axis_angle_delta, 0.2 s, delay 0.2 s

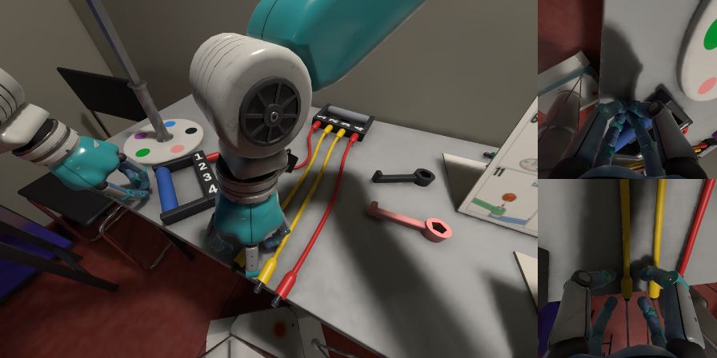R 265 4 28, -10 9 -99, -100 -2 9, 46, tips 0 -30 123, 30 0 123, 0 30 123, -30 0 123. L 408 207 20, 17 -28 -94, 93 36 6, 4, tips 0 9 123, 6 0 124, 0 -8 125, -4 0 121. Base. Head -8 48. Camera 155 -11 296, 66 -9 -74, -14 -99 0

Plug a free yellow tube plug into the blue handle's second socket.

right position: 0.0 0.0 -1.5; gripper: 4.2; thumb: 0.0 0.3 -0.1; index: -0.3 0.0 0.0; middle: 0.0 -0.3 0.0; ring: 0.4 0.0 0.0
left position: 0.0 0.0 0.0; gripper: 0.0; thumb: 0.0 -0.3 -0.2; index: -0.7 0.0 -0.3; middle: 0.0 0.9 -0.4; ring: 0.1 0.0 0.0
base: 0.0 0.0 0.0
head: 0.1 0.0
